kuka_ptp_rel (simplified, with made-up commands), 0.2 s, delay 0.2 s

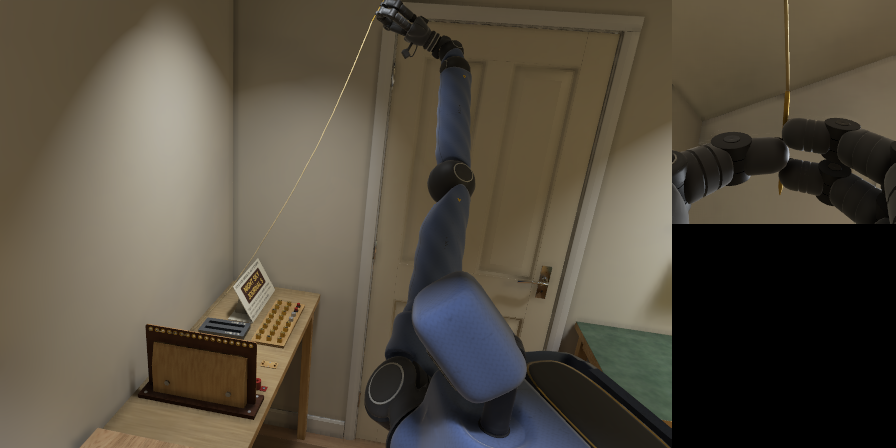R joints 42 137 -21 17 -8 71 49, -92 -1109 1194, 85 -32 42, 19 93 32, 0, tips 0 -8 158, 15 8 160, -15 8 160. Torso joints 645. Base. Camera 442 475 1073, -26 -91 -33, -97 25 7

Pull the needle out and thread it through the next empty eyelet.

PTP_REL {A1 2.27, A2 1.62, A3 -3.62, A4 8.86, A5 -4.26, A6 -2.05, A7 -4.76}
